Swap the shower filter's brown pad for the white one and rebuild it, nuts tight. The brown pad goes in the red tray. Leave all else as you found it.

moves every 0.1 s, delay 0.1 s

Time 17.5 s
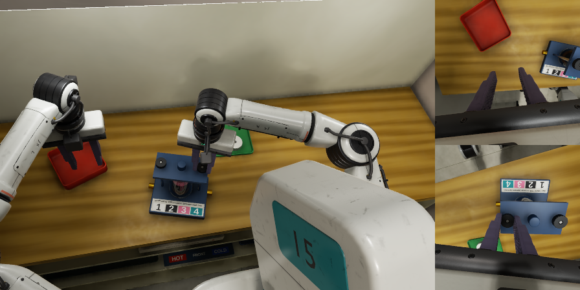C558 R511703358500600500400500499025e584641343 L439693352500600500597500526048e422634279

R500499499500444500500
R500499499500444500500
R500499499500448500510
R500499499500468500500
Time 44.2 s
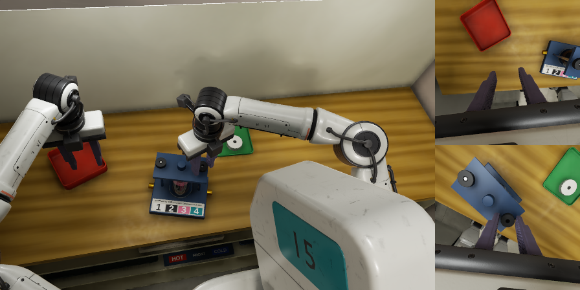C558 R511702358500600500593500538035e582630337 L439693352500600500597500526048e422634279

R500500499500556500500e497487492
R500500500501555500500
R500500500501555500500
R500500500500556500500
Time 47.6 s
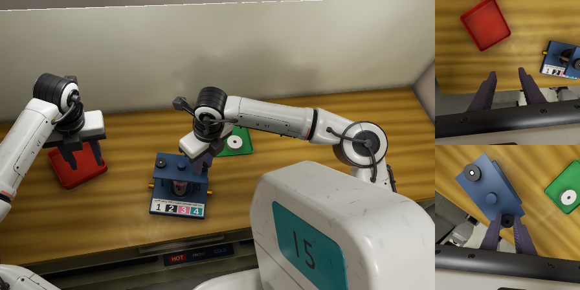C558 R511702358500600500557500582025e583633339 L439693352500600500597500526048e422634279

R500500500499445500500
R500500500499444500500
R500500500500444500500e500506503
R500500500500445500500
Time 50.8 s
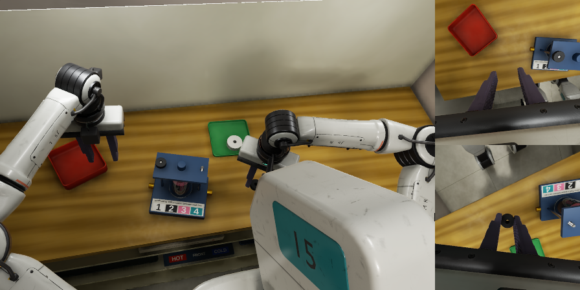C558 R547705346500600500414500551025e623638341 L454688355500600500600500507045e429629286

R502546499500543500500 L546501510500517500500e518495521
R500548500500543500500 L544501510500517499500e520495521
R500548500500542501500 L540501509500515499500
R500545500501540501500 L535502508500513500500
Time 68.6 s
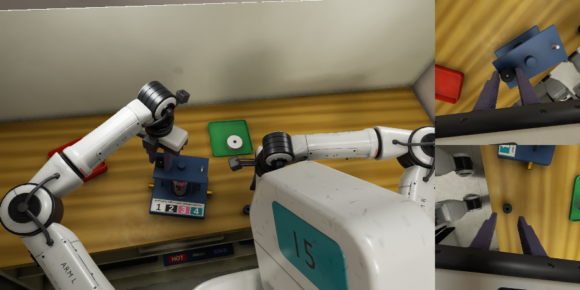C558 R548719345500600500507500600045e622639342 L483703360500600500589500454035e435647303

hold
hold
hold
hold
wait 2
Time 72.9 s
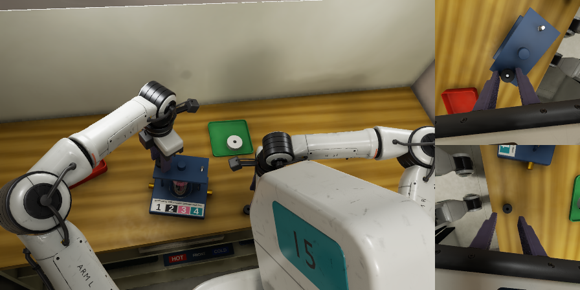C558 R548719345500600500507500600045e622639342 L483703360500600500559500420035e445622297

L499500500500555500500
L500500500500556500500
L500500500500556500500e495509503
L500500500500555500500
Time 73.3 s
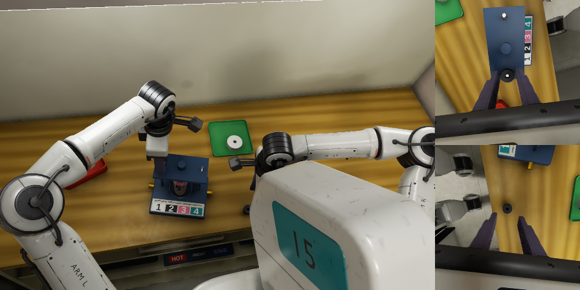C558 R548719345500600500507500600045e622639342 L483703360500600500482500402035e441627298

L500500500500555500500
L500501500500556500500
L500500500500556500500
L500500500500556500500
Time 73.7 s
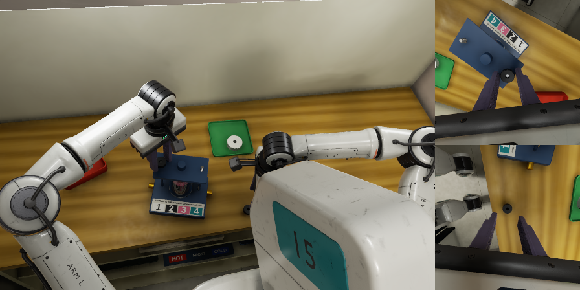C558 R548719345500600500507500600045e622639342 L483703360500600500415500448035e439632299

L500500500500555500500e497507502
L500500500500555500500
L500500500500556500500
L500501500500556500500
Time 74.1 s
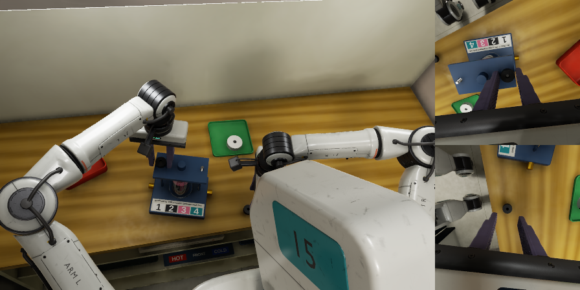C558 R548719345500600500507500600045e622639342 L483703360500600500404500528035e437636301

L500501500500555500500e498506501
L500500500500555500500
L500499500500556500500
L500500500500556500500
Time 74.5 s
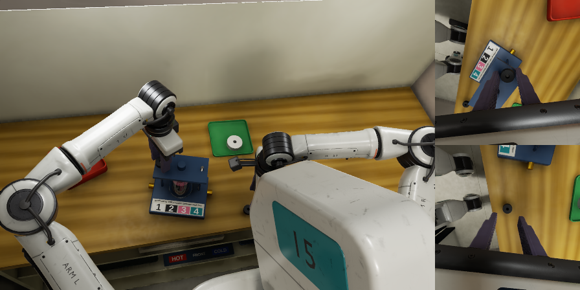C558 R548719345500600500507500600045e622639342 L483703360500600500457500590035e436639301

L500500500500555500500
L500500500500555500500e499504501
L500500500500556500500
L500500500500556500500
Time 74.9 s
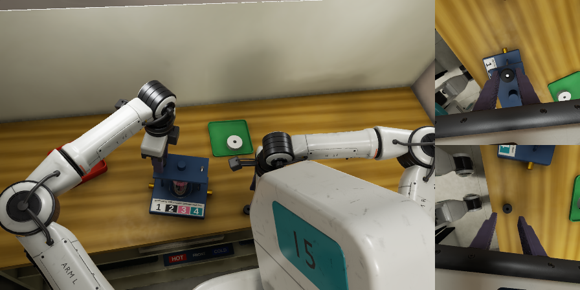C558 R548719345500600500507500600045e622639342 L483703360500600500538500593035e436642302

L500501500499556500500
L500500500500555500500
L500500500500555500500e500503501
L500500500500556501500
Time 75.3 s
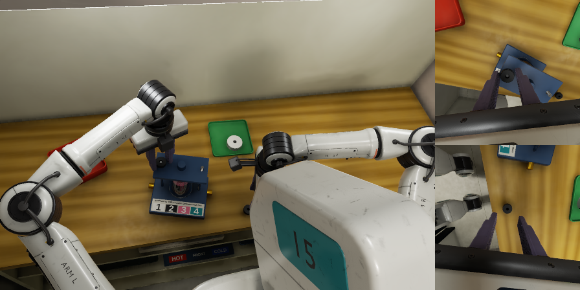C558 R548719345500600500507500600045e622639342 L483703360500600500594500534035e435645303

L500500500500556501500
L500500500500552500500
L500500500500532500500
L500500500500511500500
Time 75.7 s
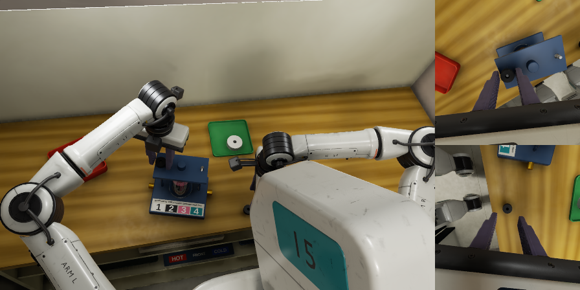C558 R548719345500600500507500600045e622639342 L483703360500600500591500458035e435647303

L500500500500502500500
L500500500500500500465
hold
hold
hold
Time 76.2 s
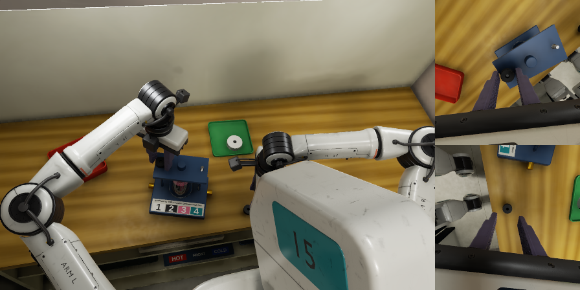C558 R548719345500600500507500600045e622639342 L483703360500600500589500454035e435647303

hold
hold
L500500500500496500500
L500500500500477500500
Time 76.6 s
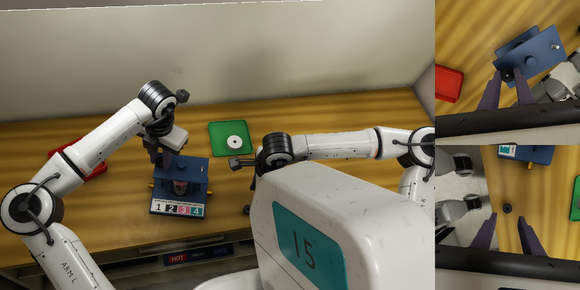C558 R548719345500600500507500600045e622639342 L483703360500600500589500455027e435647303

L500500500500456500500e500494498
L500500500500446500500
L500500500500445500500
L500500500500445500500e501493498
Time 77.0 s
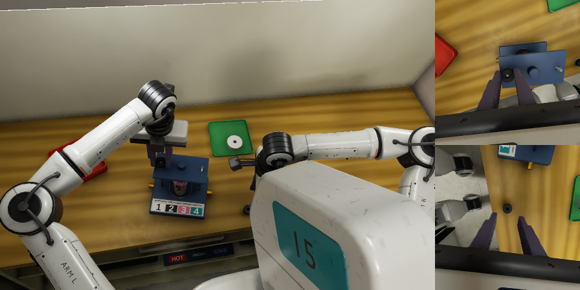C558 R548719345500600500507500600045e622639342 L483703360500600500600500508027e435645303

L500500500500444500500
L500500500500444500500
L500500500500444500500
L500500500500444500500e502491498
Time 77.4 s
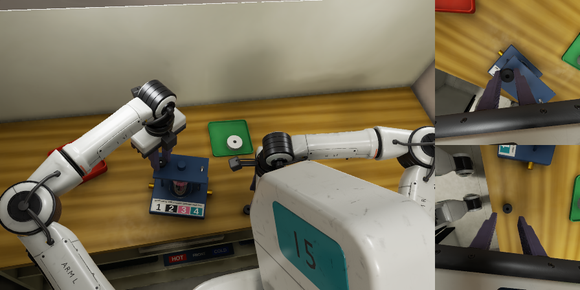C558 R548719345500600500507500600045e622639342 L483703360500600500553500585027e436642302

L500500500500444500500
L500500500500445500500
L500500500500445500500
L500500500500444500500e502491497
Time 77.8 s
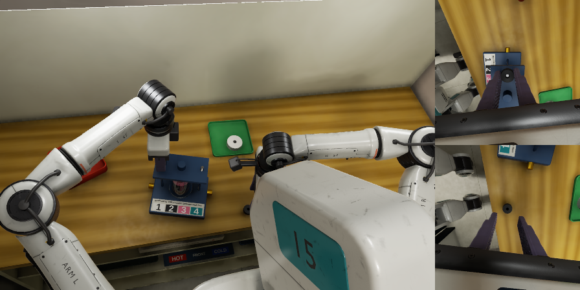C558 R548719345500600500507500600045e622639342 L483703360500600500472500596027e436639301

L500500500500444500500
L500500500500444500500
L500500500500444500500
L500500500500445500500
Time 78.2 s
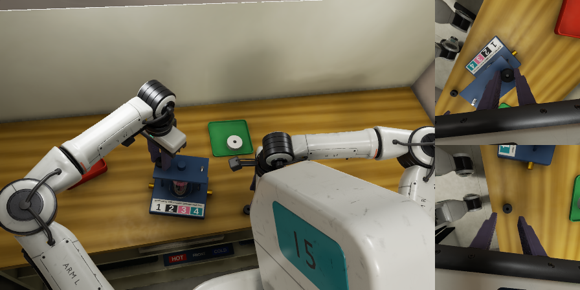C558 R548719345500600500507500600045e622639342 L483703360500600500410500543027e437635300

L500500500500445500500e504489497
L500500500500444500500
L500500500500444500500
L500500500500445500500
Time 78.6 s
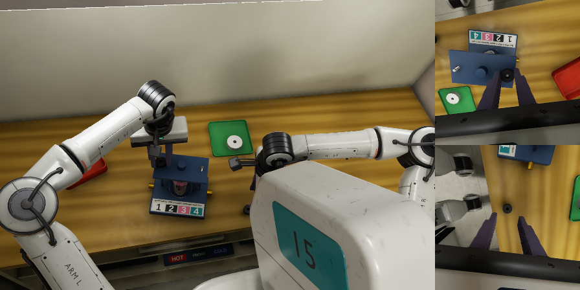C558 R548719345500600500507500600045e622639342 L483703360500600500408500462027e439631299

L500500500500445500500e506489498
L500500500500444500500
L500500500500444500500
L500500500500444500500
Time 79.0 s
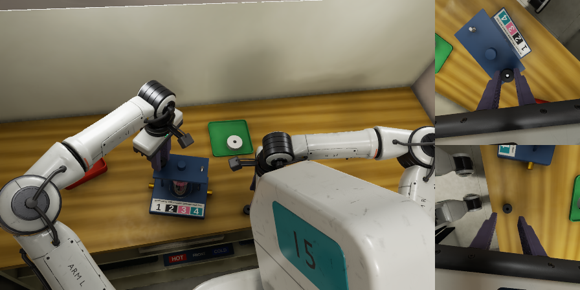C558 R548719345500600500507500600045e622639342 L483703360500600500466500406027e441627298

L500500500500444500500e509487497
L500500500500445500500
L500500500500449500510
L500500500500467500508
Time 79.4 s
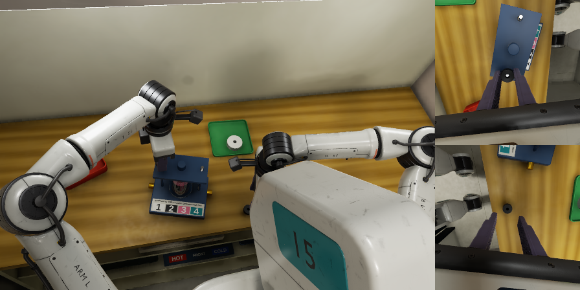C558 R548719345500600500507500600045e622639342 L483703360500600500546500411027e445622297

hold
hold
hold
hold
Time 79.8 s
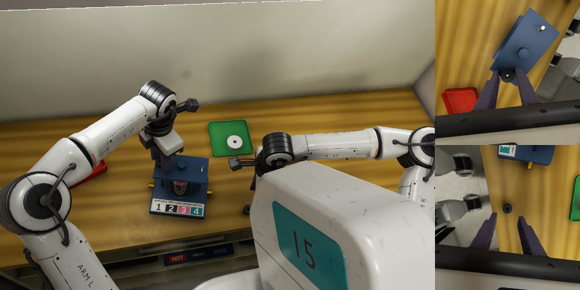C558 R548719345500600500507500600045e622639342 L483703360500600500563500422035e445621297

hold
hold
L500500500500523500500
L500500500500546500500
L500500500500555500500
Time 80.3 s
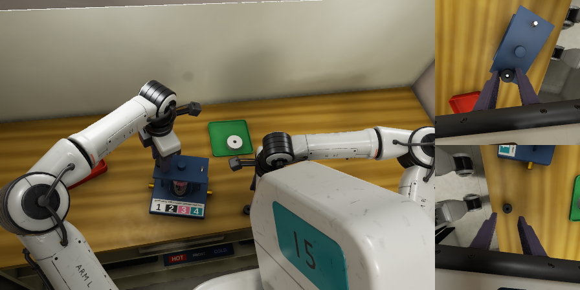C558 R548719345500600500507500600045e622639342 L483702360500600500543500410035e445622297

L500500500500556500500
L500500500500556500500e494509503
L500500500500555500500
L500500501500555500500
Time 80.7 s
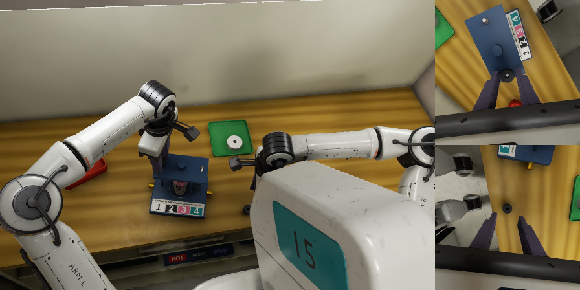C558 R548719345500600500507500600045e622639342 L483702360500600500452500412035e440628298

L500501500500556500500
L500500500500556500500
L500500500500555500500e497507502
L500500500500555500500
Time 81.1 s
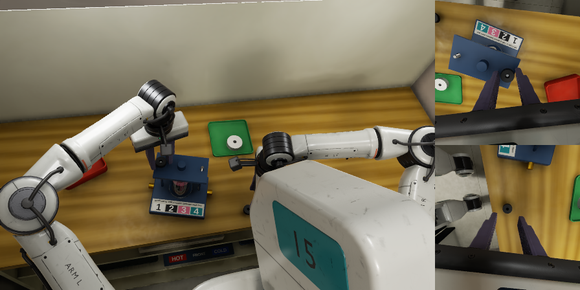C558 R548719345500600500507500600045e622639342 L483703360500600500403500477035e438633300

L500500500500556500500
L500500500500556500500
L500500500500555500500
L500500500500555500500e499506502
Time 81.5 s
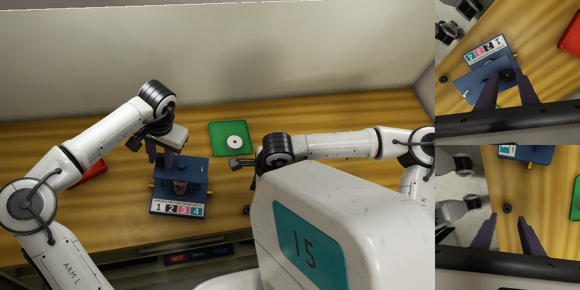C558 R548719345500600500507500600045e622639342 L483703360500600500417500556035e437637301

L500500500500556500500
L500500500500556500500
L500501500500556500500
L500500500500555500500
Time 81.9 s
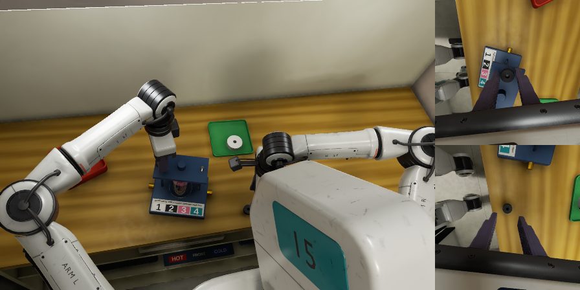C558 R548719345500600500507500600045e622639342 L483703360500600500487500599035e436640302

L500500500500555500500e500504502
L500500500499556500500
L500500500500556500500
L500500500500555500500
